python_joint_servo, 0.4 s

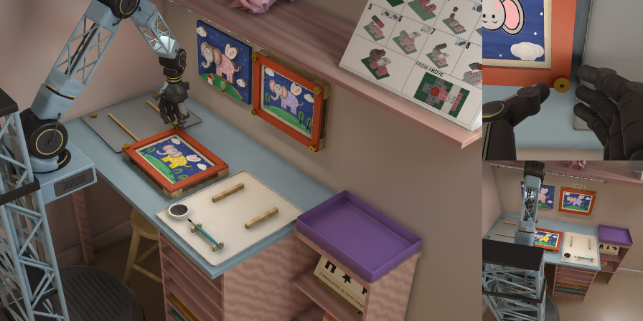R joints 2 36 17 110 -18 36 -61, 665 130 86, 0 0 -100, 3 100 0, 35, tips 0 -30 176, 30 28 178, 0 28 178, -30 28 178. Torso joints 475. Base. Camera -567 -1775 1482, 52 63 -58, 77 -64 0
arm.servo_j([0.027, 0.636, 0.305, 1.925, -0.313, 0.630, -1.064])
arm.gripper.move(0.035)
arm.move_thumb(0.000, -0.030, 0.176)
arm.move_index(0.030, 0.028, 0.178)
arm.move_middle(0.000, 0.028, 0.178)
arm.move_ring(-0.030, 0.028, 0.178)
torso.move(0.475)
base.move(0.000, 0.000, 0.000)

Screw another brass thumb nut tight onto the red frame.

arm.servo_j([0.056, 0.667, 0.340, 1.930, -0.372, 0.610, -1.207])
arm.move_ring(-0.030, 0.029, 0.178)
base.move(0.000, 0.000, -0.001)
